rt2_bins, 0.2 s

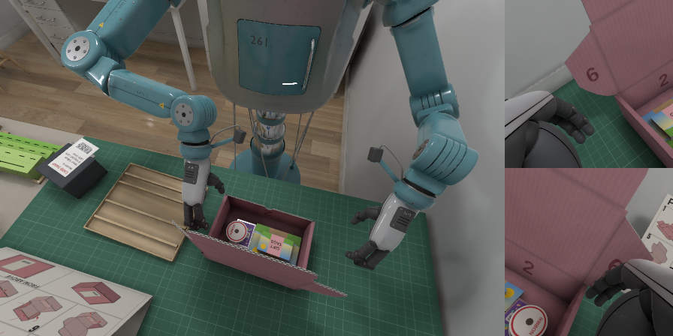R 505 -93 118, 5 24 -97, 98 -21 0, 79, tips 15 0 124, 21 94 126, 4 94 125. L 526 229 131, -3 -24 -97, -99 14 -1, 62, tips 15 -8 124, 21 -85 125, 4 -85 126. Base. Camera 688 27 630, -51 -7 -86, -16 99 1

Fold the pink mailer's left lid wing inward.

0 133 130 112 131 128 127 43 128 128 128 128 128 128 128 128 128 153 131 133 120 119 130 65 128 129 128 128 127 128 128 127 128 128 128 128
